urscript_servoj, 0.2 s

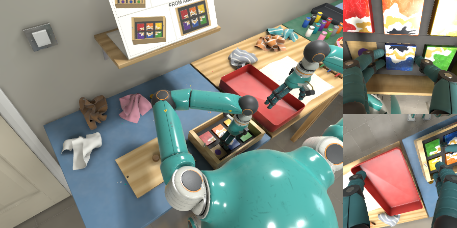R joints 152 99 -82 128 127 -104 -25, 351 -264 197, 0 0 -100, 0 100 0, 126, tips 0 -75 146, 12 74 147, -12 74 147. L joints 122 29 -68 120 -84 96 46, 313 -57 28, -1 0 -100, 33 -95 0, 57, tips 0 37 146, 12 -37 147, -12 -37 147. Torso joints 312. Base. Camera -121 359 862, 60 -19 -78, -26 -97 3
servoj([2.6583, 1.7259, -1.4272, 2.2262, 2.2133, -1.8129, -0.4358]) # right
rq_move(0) # right
set_thumb([0.000, -0.075, 0.146]) # right
set_index([0.012, 0.074, 0.147]) # right
set_middle([-0.012, 0.074, 0.147]) # right
servoj([2.1307, 0.5116, -1.1819, 2.0890, -1.4670, 1.6695, 0.8099]) # left
rq_move(139) # left
set_thumb([0.000, 0.037, 0.146]) # left
set_index([0.012, -0.037, 0.147]) # left
set_middle([-0.012, -0.037, 0.147]) # left
set_torso([0.312])
set_base([0.000, 0.000, 0.0000])

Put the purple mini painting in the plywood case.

servoj([2.1643, 0.5189, -1.1450, 2.0748, -1.4174, 1.6925, 0.8137]) # left
rq_move(138) # left
set_index([0.012, -0.038, 0.147]) # left
set_base([0.000, 0.000, 0.0002])
